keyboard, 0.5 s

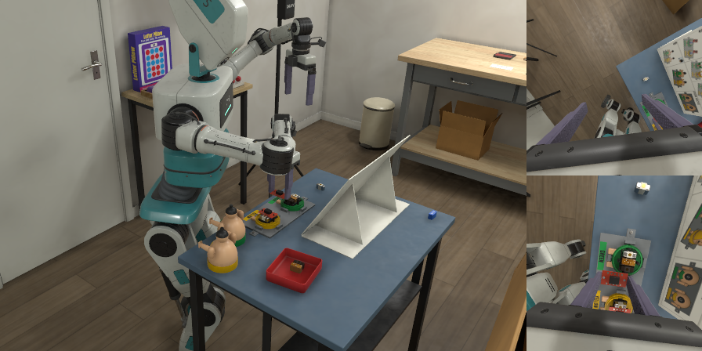R 76 909 1581, 1 100 1, 79 0 -61, 58. L 147 662 1881, 0 100 0, 53 0 -85, 128. Base. Camera 979, 1 47 88, 100 -2 0

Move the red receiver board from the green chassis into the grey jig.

R> a31 f50 s10 x5
